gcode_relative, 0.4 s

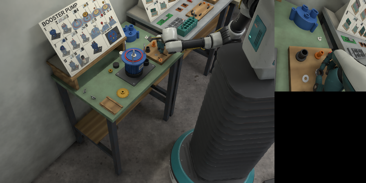R 331 -460 812, 0 0 -100, 11 -99 0, 7, tips 18 30 107, 18 61 108, 7 43 68, -9 40 60, -21 39 54. Base. Camera 574 733 1898, -6 -63 -77, -100 9 0

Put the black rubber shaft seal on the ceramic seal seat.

G91 G1 X47.6 Y1.7 Z70.8 A0.0 B-0.2 C9.3 S0.0
M100 (middle) 0.0 1.0 -1.9
M100 (ring) -0.9 0.9 -0.4
M100 (little) -0.2 1.3 -1.9
